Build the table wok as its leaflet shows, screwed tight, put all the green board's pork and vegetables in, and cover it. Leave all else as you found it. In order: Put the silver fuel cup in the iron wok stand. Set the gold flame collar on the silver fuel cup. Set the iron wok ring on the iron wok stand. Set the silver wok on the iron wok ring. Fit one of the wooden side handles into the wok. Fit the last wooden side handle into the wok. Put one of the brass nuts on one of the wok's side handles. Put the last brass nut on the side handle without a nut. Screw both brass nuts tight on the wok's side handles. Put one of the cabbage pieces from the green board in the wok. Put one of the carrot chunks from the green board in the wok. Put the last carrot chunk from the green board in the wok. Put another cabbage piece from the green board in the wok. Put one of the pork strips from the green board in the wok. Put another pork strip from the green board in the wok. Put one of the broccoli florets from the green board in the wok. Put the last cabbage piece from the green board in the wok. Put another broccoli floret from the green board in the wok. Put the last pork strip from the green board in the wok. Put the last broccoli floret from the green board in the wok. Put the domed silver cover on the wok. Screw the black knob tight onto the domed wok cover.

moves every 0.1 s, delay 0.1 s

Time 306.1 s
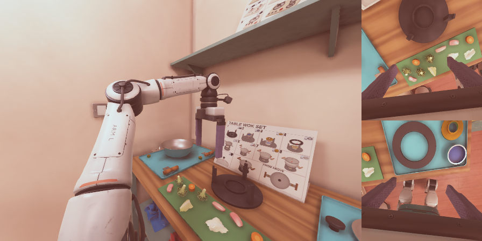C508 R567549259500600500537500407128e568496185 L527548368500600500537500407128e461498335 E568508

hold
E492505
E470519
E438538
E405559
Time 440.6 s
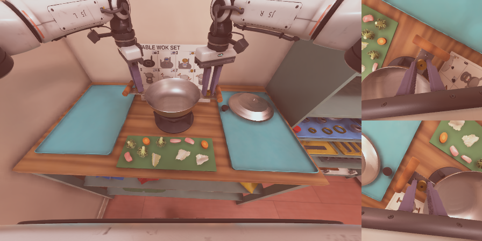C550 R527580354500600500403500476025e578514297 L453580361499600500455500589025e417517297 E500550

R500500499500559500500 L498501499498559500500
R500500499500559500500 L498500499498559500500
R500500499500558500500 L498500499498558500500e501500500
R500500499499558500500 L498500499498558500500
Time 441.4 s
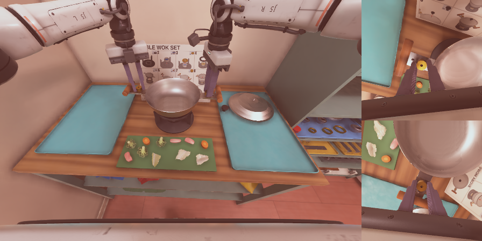C550 R528580353500600500495500600025e576509296 L453580361499600499596502528025e416519297 E500550

R500500500500550500500 L498501500499549500500
R500500500500527500500 L499501500499527500500
R500500500500508500500
hold
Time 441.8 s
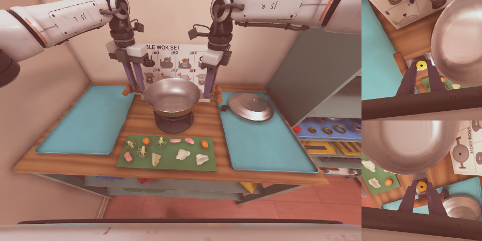C550 R528580353500600500549500587025e575506295 L453580361499600499596501471025e415520297 E500550

hold
R500500500500500500510 L499500500500500500510
hold
hold
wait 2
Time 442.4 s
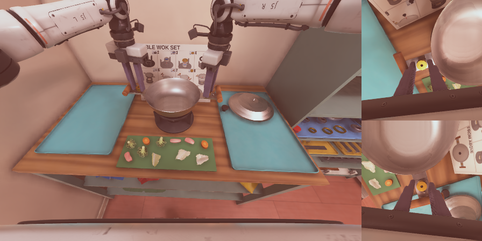C550 R528580353500600500549500587035e575506295 L452580361498600499596501471035e415520297 E500550

L501500500
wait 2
R500500500500491500500 L500500500500491500500
R500500500500468500500 L500500500500470501500
R500501500500450500500 L500500501501452501500e502495500
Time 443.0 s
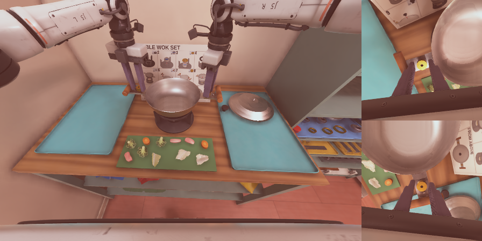C550 R528580353500600500545500589035e575507295 L453580361499600499597501476035e415520297 E500550

R500501500500443500500 L501500501501446501500
R500500500500442500500 L500500500501445500500
R500500500500442500500 L500500500501445500500
R500500500500442500500 L499500500501445500500
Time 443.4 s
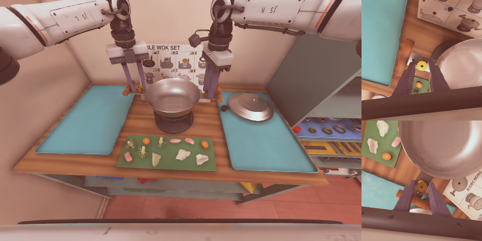C550 R528580353500600500467500594035e577510296 L453580361498600499587502550035e416519297 E500550

R500500500500442500500 L500500500501445501500
R500500501500442500500 L500500500501445501500
R500500501501442500500e501501500 L501500500501445500500
R500500500501442500500 L500500500501445500500e500494498
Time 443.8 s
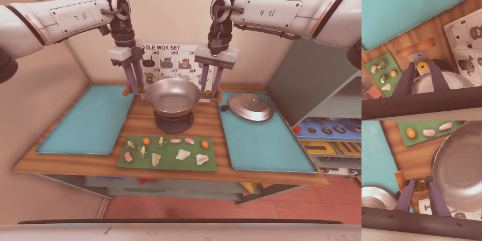C550 R528580354500600499406500535035e577513297 L453580361498600499522502598035e416518297 E500550

R500500499500442500500 L499500500501445501500
R500500500500442500500 L500499500501445501500
R500501501500442500500 L501500500501445500500
R500500500500442500500 L500500500501445500500
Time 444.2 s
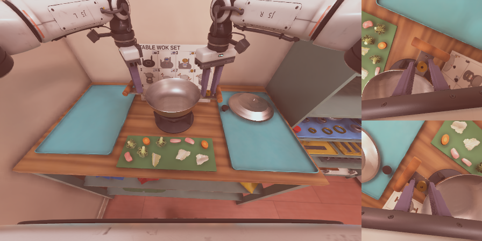C550 R528580354500600500413500450035e578514297 L453580361498600499443500582035e417516297 E500550

R500500500500442500500 L500500500501445501500
R500500500500442500500 L500500500501445501500
R500500500500442500500 L500500500501445501500
R500500499500451500500 L500500500501444501500
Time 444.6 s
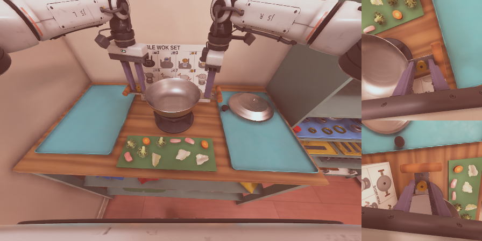C550 R528580354500600500482500402035e578517298 L453580361498600499401498513035e417515296 E500550

R499500500500473500500 L500500500501444501500e502493498
R500500500 L500500500501445501500
L500500500501445501500
L500500500501445500500
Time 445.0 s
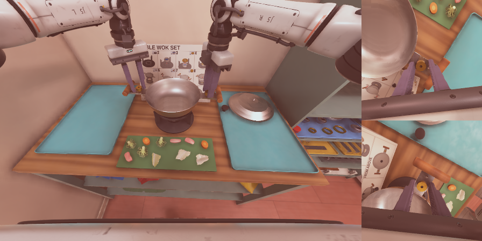C550 R528580354500600500528500404035e579518298 L453580361498600499424498435035e418513296 E500550

L500500500501445500500
L500500500501454501500
L500500500501475501500
L500500500500492500500
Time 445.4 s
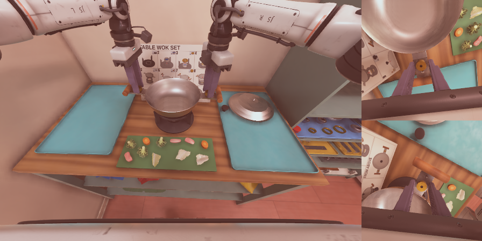C550 R528580353500600500527500404035e579518298 L453580361499600499485499401035e418511296 E500550

hold
hold
R500500500500500500465 L500500500500501500465
hold
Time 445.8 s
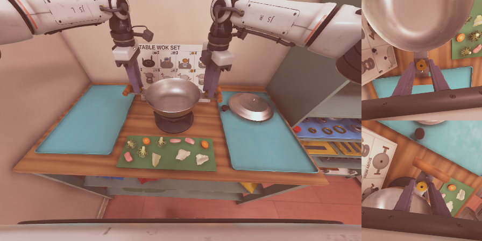C550 R528580353500600500527500404035e579518298 L453580361498600499499499400035e418511295 E500550

L500500500
hold
hold
hold
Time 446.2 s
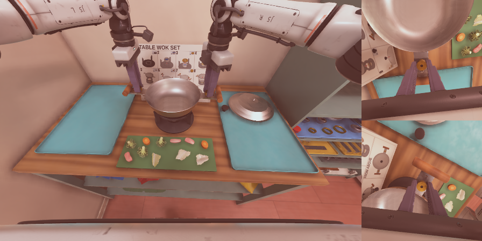C550 R528580354500600500527500404025e579518298 L453580361498600499498499400024e418511295 E500550

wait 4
R500500500500501500500 L500500499500501500500
R500500500500520500500 L500500500499519500500
R500500500500543500500 L500500500499542500500
R500500499500556500500e499493499 L500500500499554499500
R500500499500559500500 L500500500499556499500
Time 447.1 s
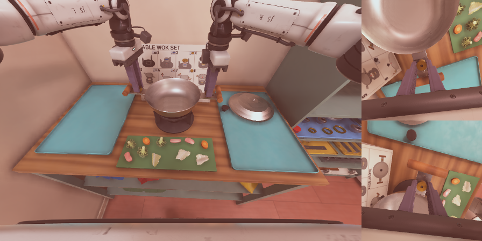C550 R528580354500600500506500400025e579518298 L453580361498600499478499402024e418512296 E500550

R500500499500559500500 L500500499499556500500
R500500499500559500500 L500500499499556500500
R499500499500559500500 L500500499498557500500
R499500499500559500500 L499500499498557500500
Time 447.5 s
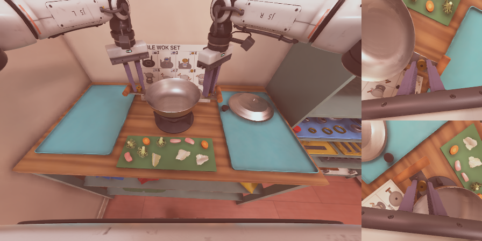C550 R528580353500600500420500440025e578515297 L453580361498600500408498461024e417514296 E500550

R499500499500559500500e497493498 L499500499499556499500e499500501
R499500499500558500500 L499500499499556499500
R499500499500549500500 L499500499499557500500
R499500499500538500500 L499500500499557500500
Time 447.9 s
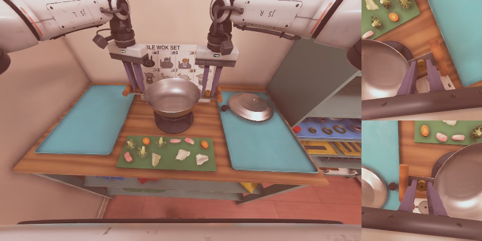C550 R528580354500600500403500524025e577513297 L453580361498600499410499543024e417515296 E500550

R499500499500532500500 L498500500498556500500
R499500500500530500500 L498500500498555499500
R499500500500530501500 L498500500499548499500
R499500500500530501500 L498500499499537500500
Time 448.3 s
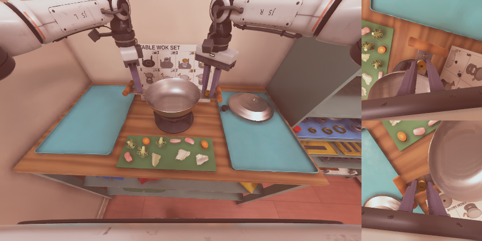C550 R527580353500600500427500569025e577511297 L453581361498600499473500596024e416517297 E500550

R500500500500531500500 L498500499499531500500
R500500500500530500500 L498500500499530500500
R500500500500520500500 L498500500499530500500
L498500500499530500500
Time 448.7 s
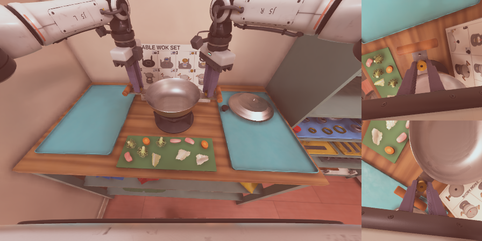C550 R527580353500600500465500594024e577510296 L453581361499600500524501597024e416518297 E500550

L498500499499530501500
L498500499499529501500
L498500500499520501500
hold
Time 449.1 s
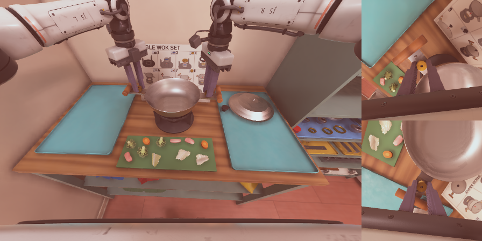C550 R527580353500600500471500596024e577510296 L453581361499600500563501577024e416519297 E500550

L498500500499502501500
hold
hold
R500500501500513500500e497495499 L498500499499513500500
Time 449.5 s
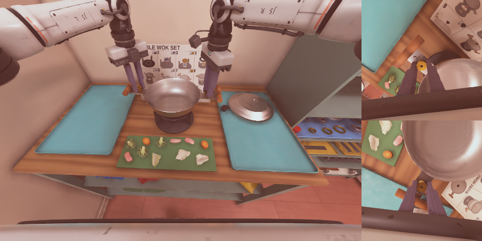C550 R527580353500600500471500596024e577510296 L453581361499600499568501573024e416519297 E500550

R500500501500524500500 L498500500499524500500
R500500501500518500500 L499500500499518500500
R500500501500508500500 L500500499499507501500
hold
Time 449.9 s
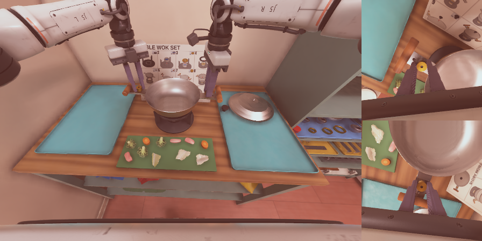C550 R527580353500600500492500600024e576509296 L453581362499600499583501556025e416520297 E500550

hold
R499500501500514500500
R499500501500524500500
R499500501501518500500
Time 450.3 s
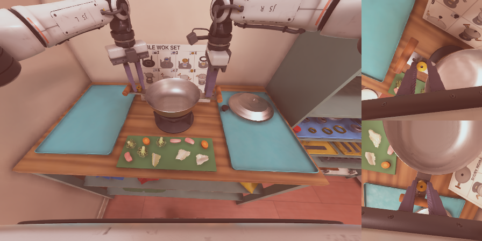C550 R527580353500600499505501600025e576508296 L453581362498600499583502555025e416520297 E500550

R500500501501508500500
hold
hold
R500500501500501500510 L500500498500501500510
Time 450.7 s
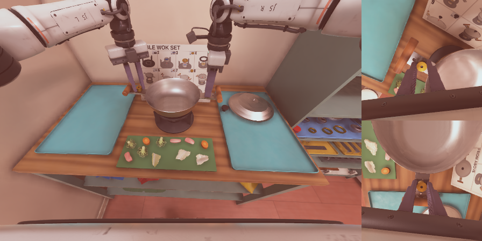C550 R527580353500600500516500599025e576508296 L453581362498600499583502555025e416520297 E500550

hold
L499500499499500500500
hold
hold
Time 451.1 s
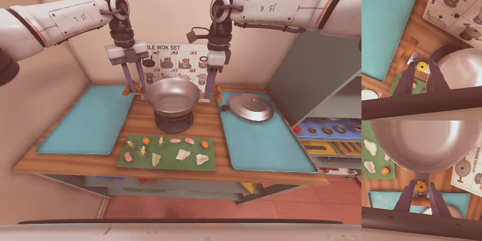C550 R527580354500600500516500599035e575508296 L452580361499600499583502555035e416520297 E500550

hold
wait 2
R500498499 L501498499
R500491499 L501491497
R500483499500498500500 L502485491
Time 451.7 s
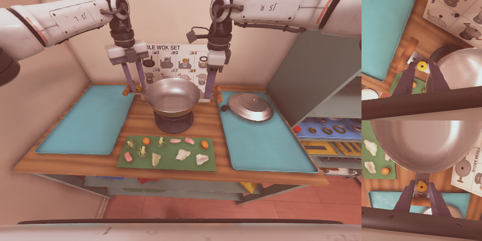C550 R527580353500600500516500599035e575508296 L453580361498600499584502555035e416519297 E500550

R502477495500489500500 L506485473500502500500e481487490
R505475489500478500500 L510490455500504500500e469487484
R508478482500469500500 L512497442500505500500e466491482
R510486478500464500500 L513502437500506500500
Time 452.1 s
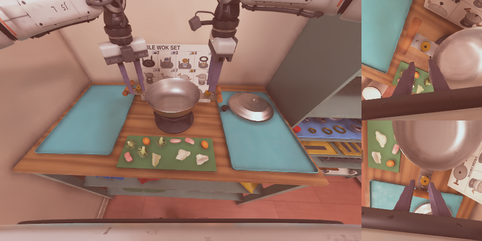C550 R528571351500600500500500600035e577504294 L455575350498600500585502552035e408515293 E500550

R512493477500462500500 L515506435499506499500
R513497475499461500500 L517507435499506499500
R512499474499461500500 L520508437499506499500
R512501474500461500500 L525511440499506499500e499497498
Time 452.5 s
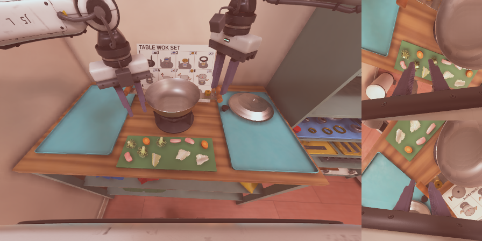C550 R533567341500600500446500584035e588502289 L462577323499600501589501545035e397514286 E500550

R513503475500461500500 L526525449498506499500e507502505
R513503475500461500500 L524540461498506500500e512511512
R512503475499461499500 L516552476498506499500e510521513
R512503474499461499500 L507556489499506499500
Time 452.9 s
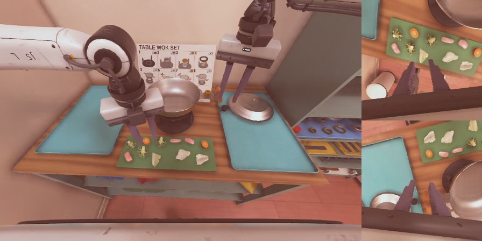C550 R539568329500600501405499533035e599505284 L473590300499600500594501535035e399515288 E500550

R512504474499461500500 L502546497500504499500
R512504475499461500500 L501530499500502499500
R512504476499463500500e517505487 L501514500
R511506477499465500500
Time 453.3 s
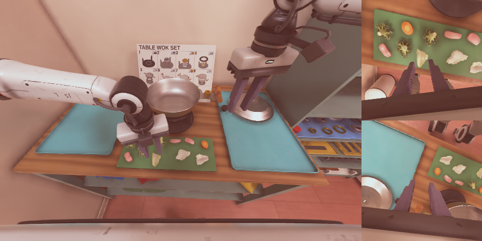C550 R545570318500600501403500474035e608508279 L474608298500600500595500531035e400525291 E500550

R509509481499477500500 L500500500
R506511487500490500500
R503508494
R501503498
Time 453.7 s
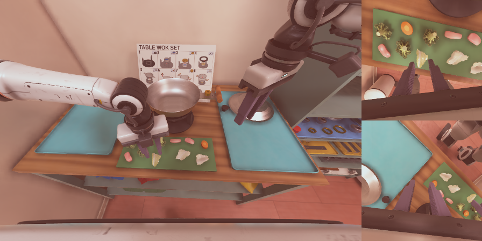C550 R548573311500600501414500448035e614511275 L474608298500600500595500531035e400525291 E500550

hold
hold
L500506500500500500520
L500513500
L500523500
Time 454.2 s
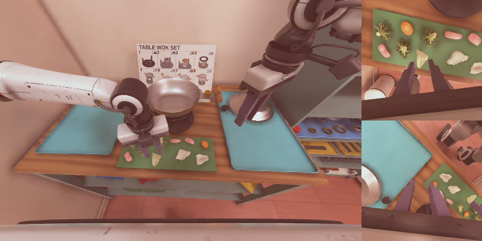C550 R548574310500600501414500448035e614511274 L474609298500600500595500531035e400526291 E500550

L500530500
L500526500
L500517500
L500508500
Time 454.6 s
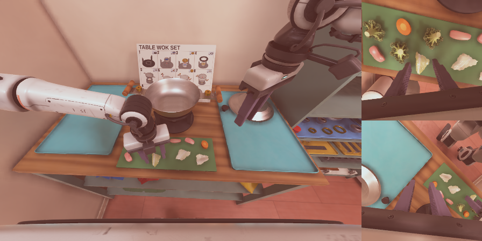C550 R548573310500600500414500448035e615511274 L474619298500600500595500531055e402532292 E500550

hold
hold
R495508501500500500515 L500500500500500500460
R490515502500497500500 L500500500500500500460
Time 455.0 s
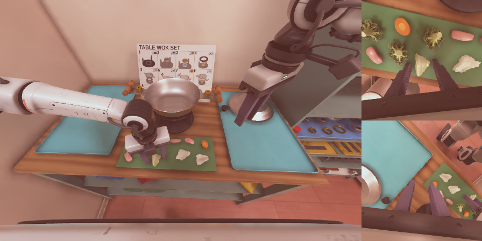C550 R548573310500600501414500448035e614511274 L474621298500600500595500531055e402533293 E500550

R488517502499485500500 L500500500500500500460
R488517502500472500500
R488517502500464500500 L500501500500500500464
R489517502500461500500 L500499500
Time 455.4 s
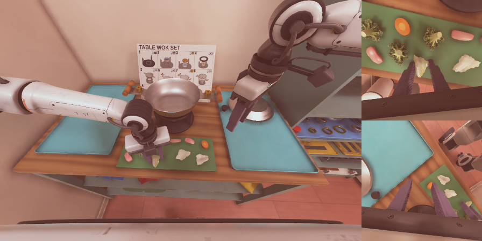C550 R544580311500600500428500431050e611514279 L474621298500600500595500531035e402533293 E500550

R488517502500460500500e492508510 L500492500
R488517502501460500500e492506509 L500482501
R488517502500461500500e492507509 L500465501
R489518502500461500500 L500451500e495470494
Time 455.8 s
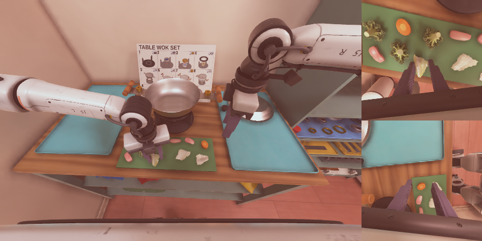C550 R538588312500600500479500402050e608518283 L474618298500600500595500531034e401531292 E500550

R489518502500460500500 L499443499
R488517501500460500500 L500441501
R488517502500461501500 L502442506
R488517502500461501500 L505445515
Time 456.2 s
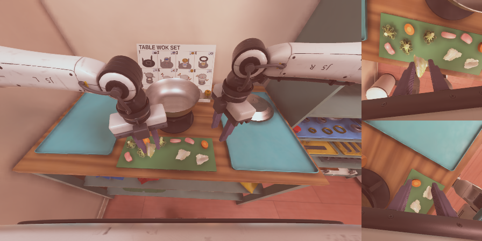C550 R533596313501600500538500407050e603522288 L474594299500600501595499531034e399518289 E500550

R488517502500462500500 L511457530
R489517502500466500500e489506508 L517472545e526488510
R489517502500479500500 L520487554e532495514
R489516502 L521496557e536502516
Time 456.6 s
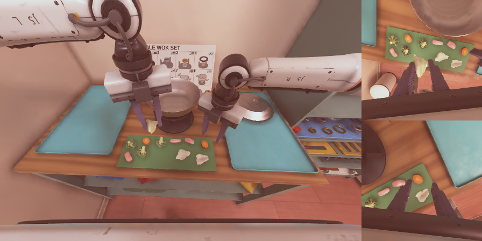C550 R528603313500600500581500442050e599527291 L478575311500600499595500531034e406511290 E500550

R493510501 L520502558e537506515
L520506558e540508514
R500500500 L519518553e540514513
L516532546
